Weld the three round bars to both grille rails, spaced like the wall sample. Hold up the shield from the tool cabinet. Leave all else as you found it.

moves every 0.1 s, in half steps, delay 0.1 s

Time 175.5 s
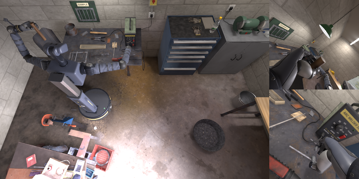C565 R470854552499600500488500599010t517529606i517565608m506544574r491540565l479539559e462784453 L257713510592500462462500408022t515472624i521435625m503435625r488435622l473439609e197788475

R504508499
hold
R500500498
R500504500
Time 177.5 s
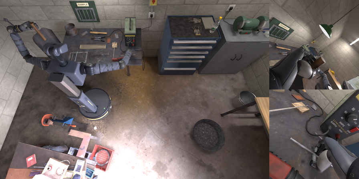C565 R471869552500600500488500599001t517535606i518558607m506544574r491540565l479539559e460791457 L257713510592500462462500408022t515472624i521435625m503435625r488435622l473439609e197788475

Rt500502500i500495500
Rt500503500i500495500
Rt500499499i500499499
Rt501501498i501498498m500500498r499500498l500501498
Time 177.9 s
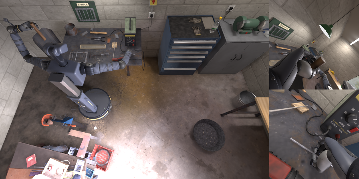C565 R471868552500600500488500599000t517536607i519555608m506544574r491540565l479539559e460791457 L257713510592500462462500408022t515472624i521435625m503435625r488435622l473439609e197788475

Rm500500497r500500497
Rt500503499m500500497r500500497l501500497
Rt500503499i500498500m500500497r500500497l501500498
Rm500500497l500500498
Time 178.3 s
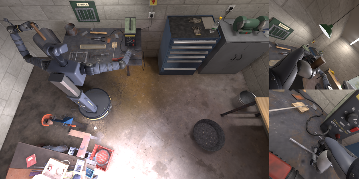C565 R471869552500600500488500599000t518536606i519555607m506544571r490540563l479539557e460791457 L257713510592500462462500408022t515472624i521435625m503435625r488435622l473439609e197788475

Rm500500497r500501498l500501498
Rm500500497
R502502498
R502494498r499501499
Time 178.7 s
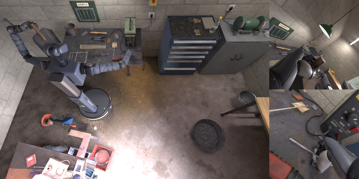C565 R471869552500600500488500599000t518536606i519555607m506544567r490541560l479540554e460791457 L257713510592500462462500408022t515472624i521435625m503435625r488435622l473439609e197788475

R502484498
R498470500
R496456499
R488432500
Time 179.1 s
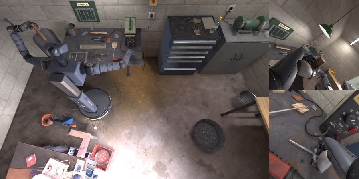C565 R471866552500600500488500599000t518536606i519555608m506544566r490541559l479540554e460789456 L257713510592500462462500408022t515472624i521435625m503435625r488435622l473439609e197788475

R484414498
R469406497500496502500e511462480
R453410495500490502500e509464482
R430434495499482504500
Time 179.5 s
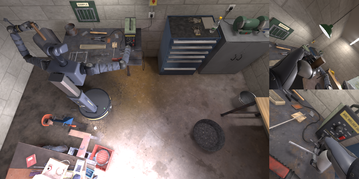C565 R467849552500600500487500599000t518537606i519555608m506544566r490541559l479540554e463782451 L257713510592500462462500408022t515472624i521435625m503435625r488435622l473439609e197788475

R410460494497474507500
R400480495497470507500
R396494496499468506500
R394500494499466508500
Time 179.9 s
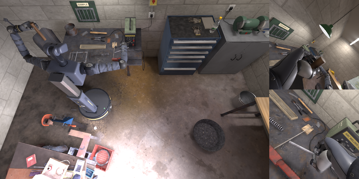C565 R446839551496600498467500594000t518537606i519555608m506544566r490541559l479540554e463780451 L257713510592500462462500408022t515472624i521435625m503435625r488435622l473439609e197788475

R394498492497466509500
R396496492497466509500e490506530
R396498494499466508500e489506532
R396498494499468508500i500497498e486508539
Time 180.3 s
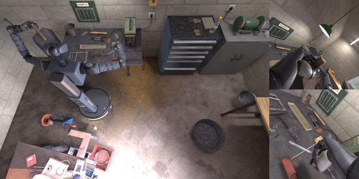C565 R423838549491600495444499583000t518537606i519555608m506544566r490541559l479540554e461782457 L257713510592500462462500408022t515472624i521435625m503435625r488435622l473439609e197788475

R396498494499468506500e482510543
R396498494499468506500e479514546
R396498494499468508500e474514553
R394498494497466509500e471514551
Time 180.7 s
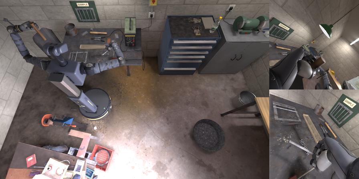C565 R400838548488599492426496567000t518537606i519555608m506544566r490541559l479540554e457784467 L257713510592500462462500408022t515472624i521435625m503435625r488435622l473439609e197788475

R394496494499466508500e466514556
R396498494499468506500
R396498494499468506500
R396498494497468509500
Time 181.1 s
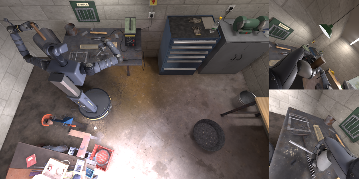C565 R376838547486598488412493546000t518537606i519555608m506544566r490541559l479540554e448788480 L257713510592500462462500408022t515472624i521435625m503435625r488435622l473439609e197788475

R396498494497468509500
R394496494499468508500e438512560
R394498494499468506500e432508559
R396500494499468506500e424510558
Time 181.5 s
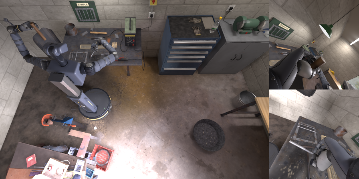C565 R353837545484597482404488524000t518537606i519555608m506544566r490541559l479540554e435791493 L257713510592500462462500408022t515472624i521435625m503435625r488435622l473439609e197788475

R396502494499470506500
R396510494501474506500
R398520494501478506500
R400530493501486504500
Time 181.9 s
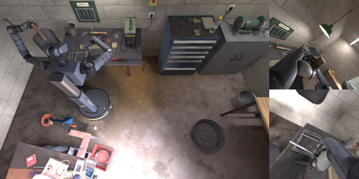C565 R330839544484596478401484502000t518537606i519555608m506544566r490541559l479540554e416795503 L257713510592500462462500408022t515472624i521435625m503435625r488435622l473439609e197788475

R404538493500490502500e417520525
R408546492e418520519
R412552493e423524510
R422558494e426528503
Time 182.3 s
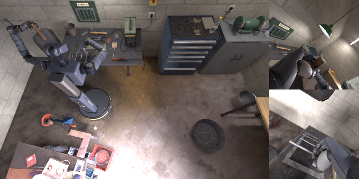C565 R312847543484596477402483496000t518537606i519555608m506544566r490541559l479540554e402799507 L257713510592500462462500408022t515472624i521435625m503435625r488435622l473439609e197788475

R437560496e435528498
R461556498
R484548498
R498528498
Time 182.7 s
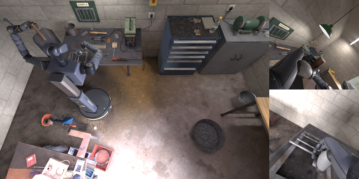C565 R298859542484596477402483496000t518537606i519555608m506544566r490541559l479540554e388805507 L256713510592500461461500408022t515472624i521435625m503435625r488435622l473439609e197788475

Lt502463483i498522491m502511495
hold
hold
Li501521492m500510496r500505499
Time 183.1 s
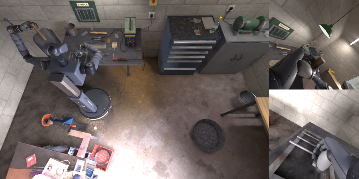C565 R298863542484596477402483496000t518537606i519555608m506544566r490541559l479540554e387807506 L257713510592500462462500408022t514472624i519435625m505435625r487435622l473439609e197788475

hold
R502504502
R502512502500498500500
R500518502
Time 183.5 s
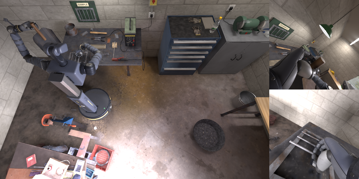C565 R298864542484596477402483496000t518537606i519555608m506544566r490541559l479540554e387807506 L257713510592500462462500408022t514472624i519435625m505435625r487435622l473439609e197788475

R500516502
R500510500
hold
Lt505463483r501506498
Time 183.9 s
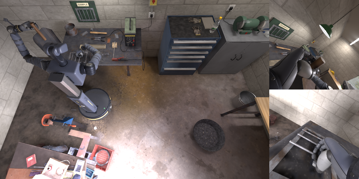C565 R298867543484596477402483496000t518537606i519555608m506544566r490541559l479540554e385809505 L257713510592500462462500408022t514472624i519435625m505435625r487435622l473439609e197788475

hold
hold
R502502500t500501500i500498499
Rt500499500i500499500
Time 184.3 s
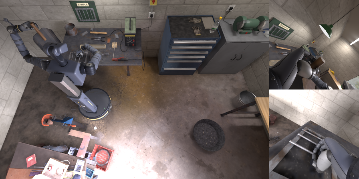C565 R298867543484596477402483496000t518537606i519555608m506544566r490541559l479540554e385809505 L257713510592500462462500408022t514472624i519435625m505435625r487435622l473439609e197788475

Rt500498500i500502500
Rt500497501i500503500
Rt500496501i499505500
Rt500495500i499507500m500500502r500500502l500500501
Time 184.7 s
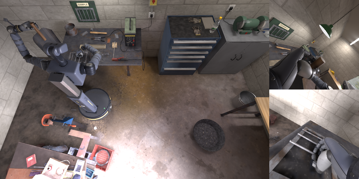C565 R298867543484596477402483496000t518535606i519556608m506544566r490541559l479540554e385809505 L257713510592500462462500408022t514472624i519435625m505435625r487435622l473439609e197788475

R500498498i499506500m500500505r500498503l500500502
Rt500498500m500500505r500498503
Rm500500505r500499503l500500502
Rm500500502
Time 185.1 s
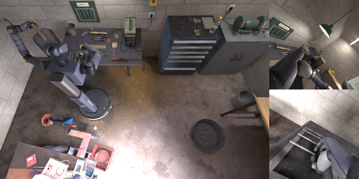C565 R298867542484596477402483496009t518530606i518564608m506544571r490540562l478540556e385809505 L257713510592500462462500408022t514472624i519435625m505435625r487435622l473439609e197788475

Rm500500502r500500502l500500502
Rr500500502
hold
Rm500500501r500501501
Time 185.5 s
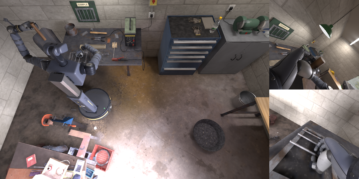C565 R298867542484596477402483496009t518530606i518564608m506543573r490540565l478540558e385809505 L257713510592500462462500408022t514472624i519435625m505435625r487435622l473439609e197788475

Rl501499501
R500492500
R500480500
R504468501
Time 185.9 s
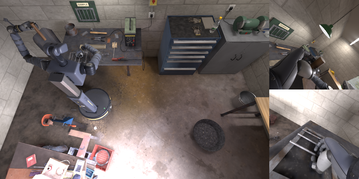C565 R298867542484596477402483496009t518530606i518564608m506543574r490540566l479539559e385809505 L257713510592500462462500408022t514472624i519435625m505435625r487435622l473439609e197788475

R512462502
R531454503e538474510
R558446509e558470507
R579440514e569470503
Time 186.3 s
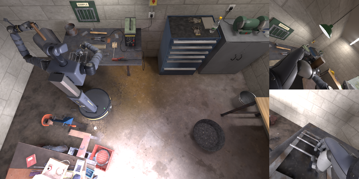C565 R302857543484596477402483495009t518530606i518564608m506543574r490540566l479539559e394803507 L256713510592500462462500408022t514472624i519435625m505435625r487435622l473439609e197788475

R587438515e574470497
R593442514500504500500e578470492 Lt506463483r500505498
R597448513502508498500e581470485
R601460513503514495500e585472477
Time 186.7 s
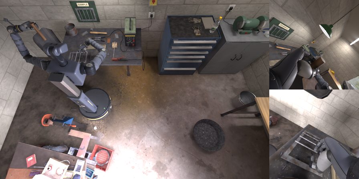C565 R319846546484596478402483497009t518530606i518564608m506543574r490540566l479539559e406798506 L257713510592500462462500408022t515472624i519435625m505435625r487435622l473439609e197788475

R605470512505520493500
R607482512507526491500
R607490512509532491500
R607494510511534490500e583476447
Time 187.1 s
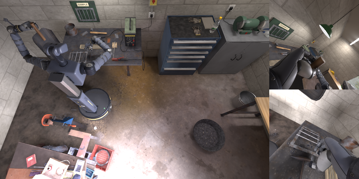C565 R344839550486598486402488514009t518530606i518564608m506543574r490540566l479539559e430792496 L257713510592500462462500408022t515472624i519435625m505435625r487436621l473439609e197788475

R607496510511534490500e578470443
R607498510511534490500
R605498510511536490500
R605498510509536491500
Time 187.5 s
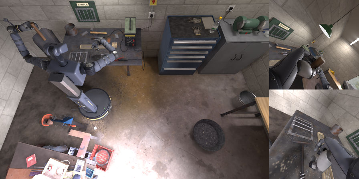C565 R365838552490599495407492535009t518530606i518564608m506543574r490540566l479539559e442788487 L257713510592500462462500408022t515471624i519435625m505435625r487436621l473439609e197788475

R607498510508534489500
R607498510510534488500
R605498510511534490500e536478448
R605500510511534490500
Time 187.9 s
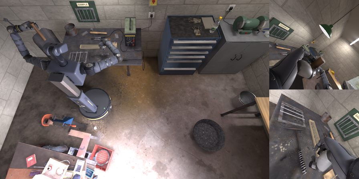C565 R388838555498600504419496558009t518530606i518564608m506543574r490540566l479539559e453784474 L257713510592500462462500408022t515471624i519435625m505435625r487436621l473439609e197788475

R605498512510536488500
R605500510510536488500
R605498510511534490500
R605498512511534490500
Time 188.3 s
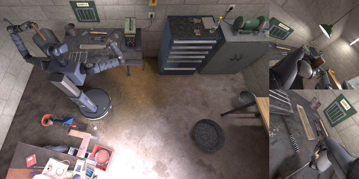C565 R411838557508599511437496577009t518530606i518564608m506543574r490540566l479539559e459781464 L257713510592500462462500408022t515471624i519435625m505435625r487436621l473439609e197788475

R605498512510534488500
R605498512510536488500
R605498512510536488500e507492481
R605500512510534488500e505494483 Lt504463483r500504499
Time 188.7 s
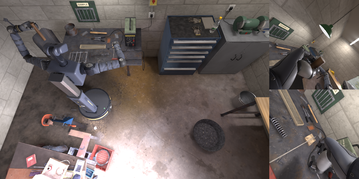C565 R435837560519597515458494591009t518530606i518564608m506543574r490540566l479539559e462780456 L257713510592500462462500408022t515471624i519435625m505435625r487436621l473439609e197788475

R605498512513534490500e504498487
R601504515511534490500
R596512518509530491500
R585524523507524493500
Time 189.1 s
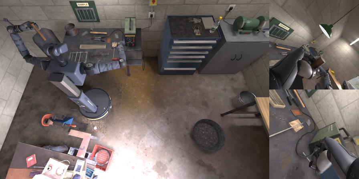C565 R460838563531594516485488598009t518530606i518564608m506543574r490540566l479539559e462781455 L257713510592500462462500408022t515471624i519435625m505435625r486435621l473439609e197788475

R571536527507518493500
R557546530503510495500t500499500i500501500
R545550531502504498500
R535550529502502498500
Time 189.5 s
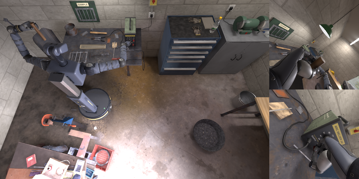C565 R474845569536592516496485599009t518530606i518564608m506543574r490540566l479539559e460784459 L257713510592500462462500408022t515471624i519435625m505435625r486435621l473439609e197788475

R526546526
R519532519
hold
R502502500
